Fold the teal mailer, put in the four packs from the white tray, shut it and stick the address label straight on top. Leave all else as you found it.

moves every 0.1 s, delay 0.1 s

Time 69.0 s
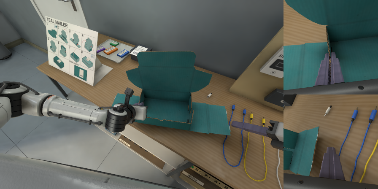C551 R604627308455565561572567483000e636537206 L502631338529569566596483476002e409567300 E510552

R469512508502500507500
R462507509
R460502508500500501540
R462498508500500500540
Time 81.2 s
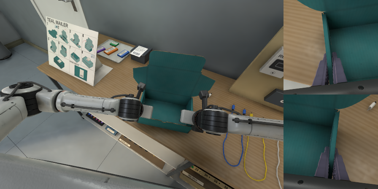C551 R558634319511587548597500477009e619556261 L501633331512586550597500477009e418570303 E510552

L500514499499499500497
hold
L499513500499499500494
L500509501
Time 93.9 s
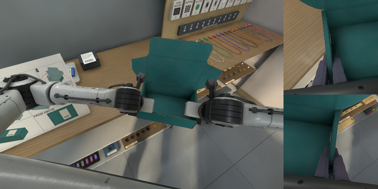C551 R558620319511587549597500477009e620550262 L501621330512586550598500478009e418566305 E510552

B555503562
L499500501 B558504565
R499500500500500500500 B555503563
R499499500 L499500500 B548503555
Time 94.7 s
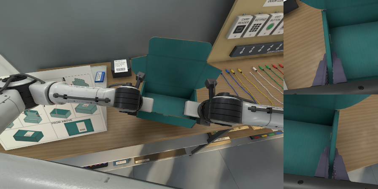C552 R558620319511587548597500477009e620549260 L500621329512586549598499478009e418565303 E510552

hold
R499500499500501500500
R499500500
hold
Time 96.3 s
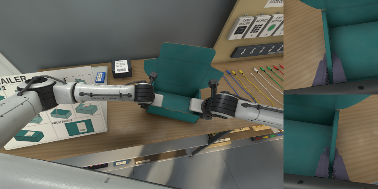C551 R570632330513587548596500473009e621554258 L513633343514586549596500473009e429569305 E510552

hold
L500501500
hold
hold
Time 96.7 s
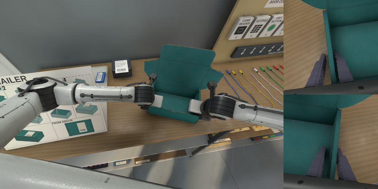C551 R570634330513587548596500473028e621553258 L513635343514586549596499474028e429569305 E510552

R500498499 L500500499499500500500
R499492496497500501500 L500492498497500501500
R498483493495500501500 L499482496494500502500
R498472491494500501500 L499470496493500502500
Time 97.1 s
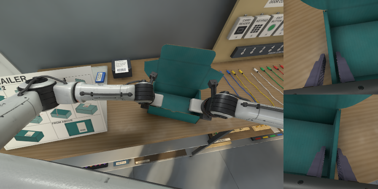C551 R569631329512588545596500473028e621552258 L512632343513588546596500474028e429569305 E510552

R499464490493500502500 L498462495492500503500
R500457491488500503500 L497455495489500504500
R501455492485500504512 L496455495485500504540e509472512
R503463494489499505500 L495468498488500503540
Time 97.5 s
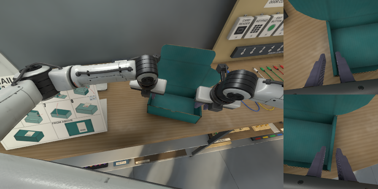C551 R569615325509594533596500473028e623545258 L511615341509594533596500473028e431561309 E510552

R507474494494500505500e508484491 L493483500494500502540
R514481493497500505500 L491492502498500501540
R519483493497500506500 L489494506498500500525
R525487492497500506500 L487496508498500501500
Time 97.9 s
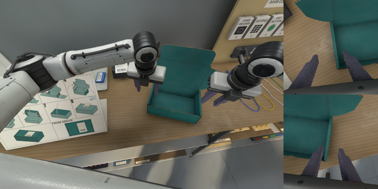C551 R573604322501597524596505474040e626538255 L508608341507597524596500473068e431554312 E510552

R531490491498500505500 L486497510498500501500
R536493489498500505500 L484498511498500501500
R537495488498500505500 L483499512498500500500
R524498493 L489500508
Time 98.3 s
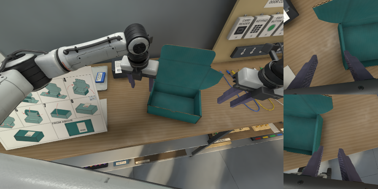C551 R587600317493597521596513473040e632536242 L502606345506598521596500473072e427553311 E510552

R508500498
hold
hold
hold
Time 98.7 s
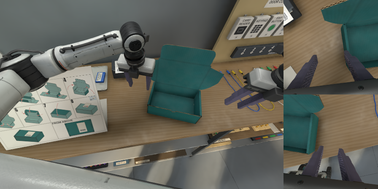C551 R591599316492597521595514473040e634536236 L500606347506598520596500473072e425553311 E510552

hold
hold
L501499500
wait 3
Le500491502
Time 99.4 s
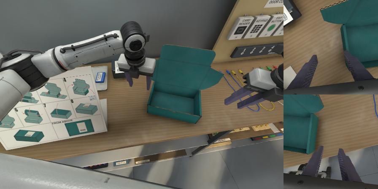C551 R591599316492597521595514473040e634536237 L500606347506598520596500473072e425553311 E510552

Le497477505
Le495464506
Le496464504
L500500499499500500500e499465503
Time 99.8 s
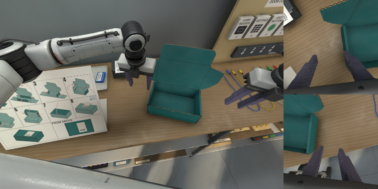C551 R591599316492597521595514473040e634536237 L500606347506598521596500473072e424544313 E510552

L500500499e502467503
Le505468501
Le505464499
Le508465498
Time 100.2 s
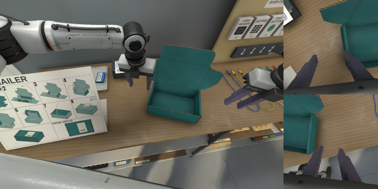C551 R591600316492597521595514473040e634536237 L500606346506598520596500473072e425530313 E510552

Le510466497
Le512468496
Le513468494
Le517469493
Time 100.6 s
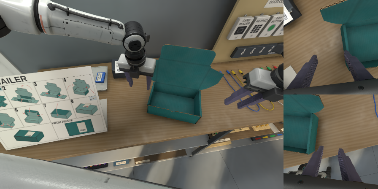C551 R591599316492597521595514473040e634536237 L500606347506598520596500473072e429515312 E510552

Le514477494
hold
hold
hold
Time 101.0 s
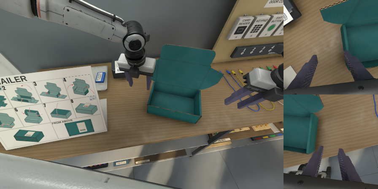C551 R591599316492597521595514473040e634536237 L500606347506598520596500473072e434505310 E510552

L491503514497499501500
L482506528495499502500
L477507533493500502500
L476504532494499501500
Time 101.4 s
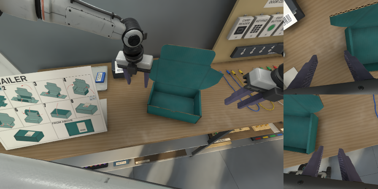C551 R591599316492597521595514473040e634536237 L496607353504599516597500474072e433509311 E510552

L475500533497498501500
L474497535499497501500e500509502
L472496537500496500500e501508502
L471494538501496500500
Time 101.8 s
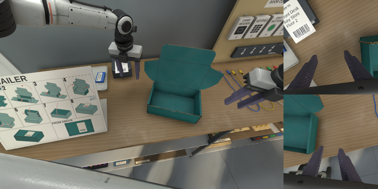C551 R591599316492597521595514473040e634536237 L486608367502600509597500476072e432516313 E510552

L469493535501496500500
L468493531501496500500
L467495522501497501500
L467496514501497501500
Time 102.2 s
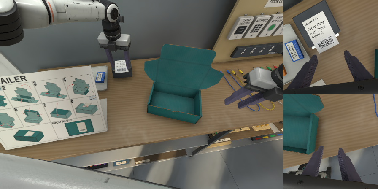C551 R591599316492597521595514473040e634536237 L472605382502599510598499482072e432521314 E510552

L464498507500497500500e484498497
L460500501500497500500
L454502498500497501500
L451503497500497500500
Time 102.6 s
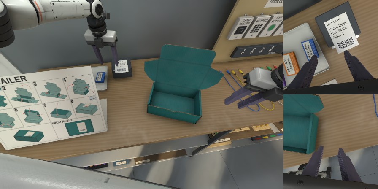C551 R591599316492597521595514473040e634536237 L456604386501599510599500486072e425521313 E510552

L448504497500497500500
L447505496
L449507496500498500500
L451508496500497500500
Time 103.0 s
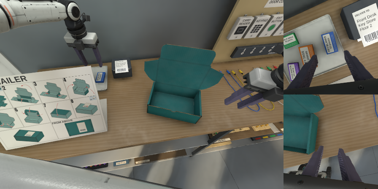C551 R591599316492597521595514473040e634536237 L434606385501599510600500490072e411522308 E510552

L456509497500497501500
L464510497500498501500
L475511498500498500500
L483515499500497500500
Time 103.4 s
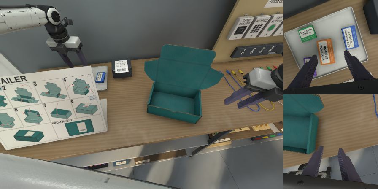C551 R591599316492597521595514473040e634536237 L415610383500599510600500494072e402526304 E510552

L492527500
L498536500
L500526500
L500509501
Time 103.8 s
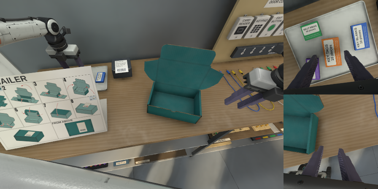C551 R591599316492597521595514473040e634536237 L411621383500600510600500496072e402532305 E510552

hold
hold
L502511500498500500500
L503522501497501500500
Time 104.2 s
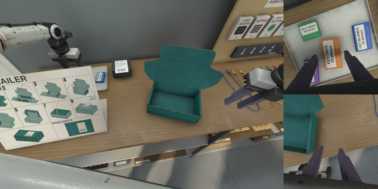C551 R591599316492597521595514473040e634536237 L411623383500599510600500496072e403533305 E510552

L503525501
L501521501499500500500
L500516501
L500512501
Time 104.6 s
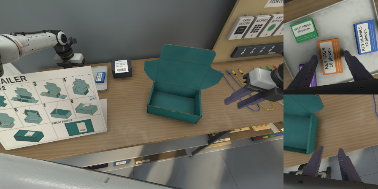C551 R591599316492597521595514473040e634536237 L412632384500600507600500496072e409541308 E510552

hold
L499502500
hold
L499500500500500501460
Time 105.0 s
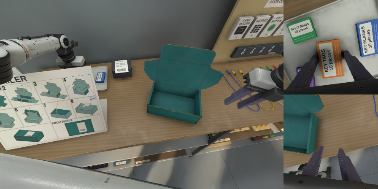C551 R591599316492597521595514473040e634536237 L412636384500600507600500496072e411543308 E510552

L500500500500500500460
L500500500500500500460
hold
hold
hold
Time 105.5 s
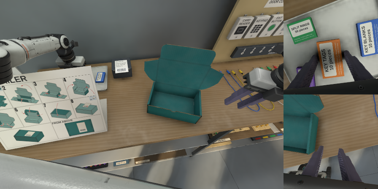C551 R591599316492597521595514473040e634536237 L412636384500600507600500496072e411543308 E510552

hold
L500500500500500500460
L501498500500500500490e500496500
L501491500500500500490e497490499
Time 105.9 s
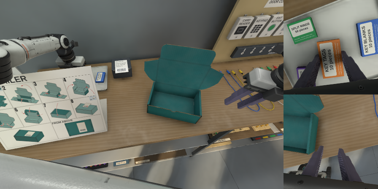C551 R591599316492597521595514473040e634536237 L411636384500600507600500496056e411543308 E510552

L500484500500500500490e494487498
L499478500e493486498
L500475500e493483497
L501472499
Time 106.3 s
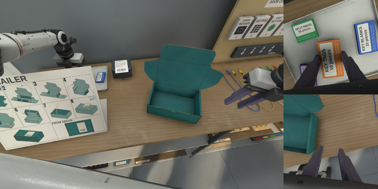C551 R591599316492597521595514473040e634536237 L411630384500600507600501496056e408538308 E510552

L500469499
L500465500
L500466500
L500479499
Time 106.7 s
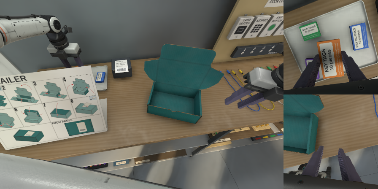C551 R591599316492597521595514473040e634536237 L412616384500600507600500496056e405530306 E510552

L500493499
hold
hold
hold
L520496502500501500500
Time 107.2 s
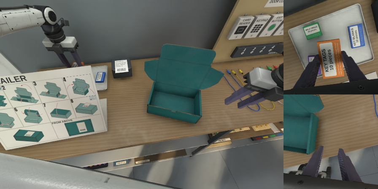C551 R591599316492597521595514473040e634536237 L412610383500600507600500496056e404527306 E510552

L540492504500502500500e514493506
L547490505500503500500e520491509
L545491504500503500500e520493508
L543494503e521495508
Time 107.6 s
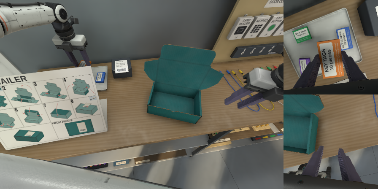C551 R591599316492597521595514473040e634536237 L425608385500600507600501493056e409525308 E510552

L542495503500502499500
L540495503500503499500
L539496502500503500500
L537497501500503500500
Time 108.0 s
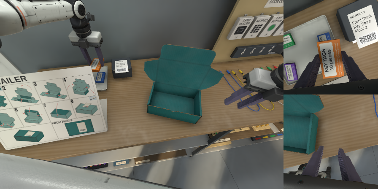C551 R591599316492598521595514473040e634536237 L443605386501600507599500490056e419524311 E510552

L536497501500502500500
L535498501500502500500
L534499500501503500500e522498504
L531501493501503500500
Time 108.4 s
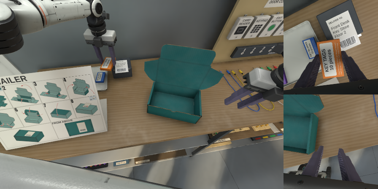C551 R591599316492597521595514473040e634536237 L459604386501600506599500486056e429525314 E510552

L530502485500503499500
L529504475500504499500
L528505466500504500500
L528505459500503500500e491485497
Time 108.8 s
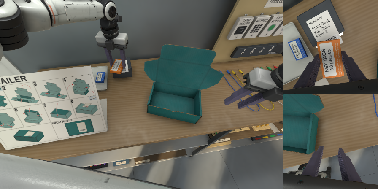C551 R591599316492597521595514473040e634536237 L473605380501600507598500481056e431522314 E510552

L529506458499503499500e496486497
L530506462499504499500
L531506467499504500500
L536504474
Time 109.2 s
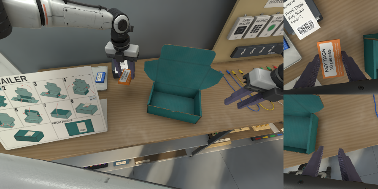C551 R591599316492597521595514473040e634536237 L485608363502600508597500476056e429516313 E510552

L541503480
L545503484e534500502
L548502486e540501501
L548501488e540506500
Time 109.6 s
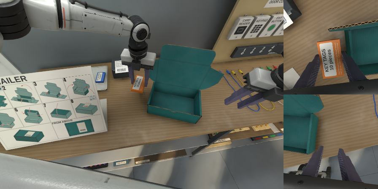C551 R591599316492598521595514473040e634536237 L502609353501600507597501474056e440516313 E510552

L546502489e538508498
L539503492e534506496
L532505493
L524510495
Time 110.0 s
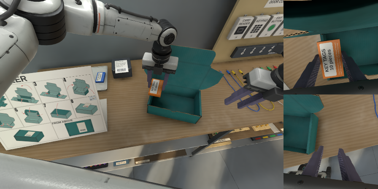C551 R591599316492597521595514473040e634536237 L522610348501600507597501474056e457519312 E510552

L518517496
L513525497
L509532498
L504539499
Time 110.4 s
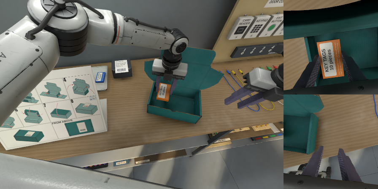C551 R591599316492597521595514473040e634536237 L530617346501600507597500474056e465525311 E510552

L501542499e510525498
L500532500
L500518500500500500515
L500508500
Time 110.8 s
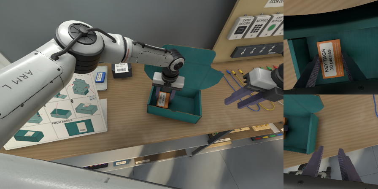C551 R591599316492597521595514473040e634536237 L531633345501600507597500474056e469536310 E510552

L500502500
hold
hold
hold
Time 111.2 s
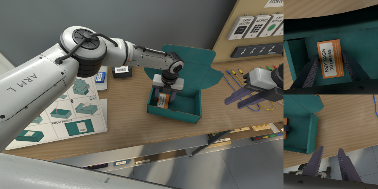C551 R591599316492597521595514473040e634536237 L531635345501600506597500474071e470537310 E510552

hold
hold
L500478500
L499456500
L498452501e489466502
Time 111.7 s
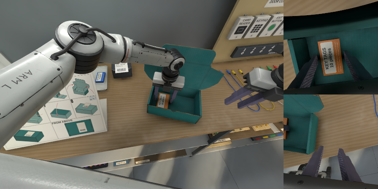C551 R591599316492597521595514473040e634536237 L531629345501600507597500474071e469535310 E510552

L496461501
L493470502
L490478503500500500503
L485486504501500499500
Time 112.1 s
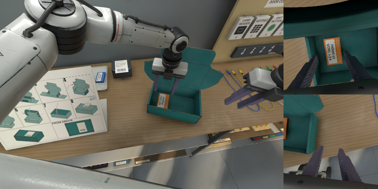C551 R591599316492597521595514473040e634536237 L529613346501600507597500474071e464523311 E510552

L480492505503500499500
L473496508503500499500
L468497510503500499500e471489503
L463497512503500500500e468488501
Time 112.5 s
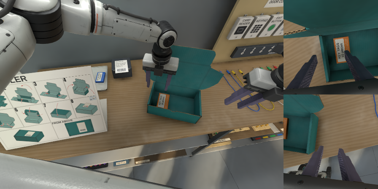C551 R591599316492597521595514473040e634536237 L519610349503599511597500474074e454518313 E510552

L460498513503500500500e466491500
L458498515504500499500e464493499
L459498516504500499500e465494497
L462497517503500499500e468496496
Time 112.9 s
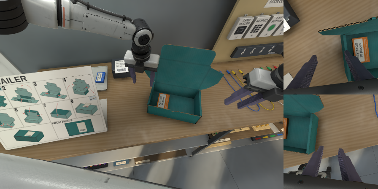C551 R591599316492597521595514473040e634536237 L502609355505598517597500474074e439514313 E510552

L465497518503500500500
L468497522502498500500
L472497526500496500500
L474496531500495500500
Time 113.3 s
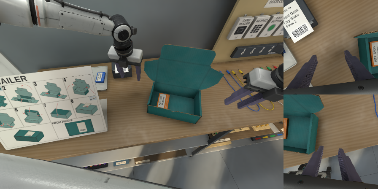C551 R591599316492597521595514473040e634536237 L487608364505598520597500476074e427513311 E510552

L475495535500494501500
L476494537500494501500e506508503
L476494538500495500500e509509504
L475496536501495500500e509510504
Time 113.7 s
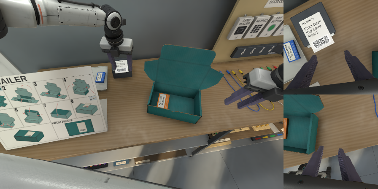C551 R591599316492597521595514473040e634536237 L476605380503598520599500484074e426517312 E510552

L475496533501495500500
L474497527501495500500
L472498521501495500500
L468499514503495501500
